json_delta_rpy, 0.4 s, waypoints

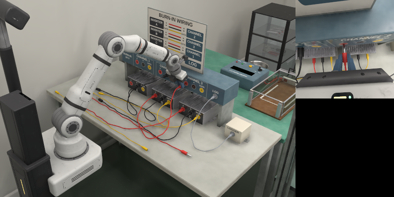R 736 -116 198, 43 0 -90, -3 -100 -1, 14. Camera -623 -1156 1173, 61 59 -53, 69 -73 -1

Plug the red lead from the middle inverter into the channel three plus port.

{"arm": {"position": {"x": 18.4, "y": 0.3, "z": -0.1}, "rotation": {"roll": 0.2, "pitch": -0.1, "yaw": -0.2}, "grip": 0.01}}
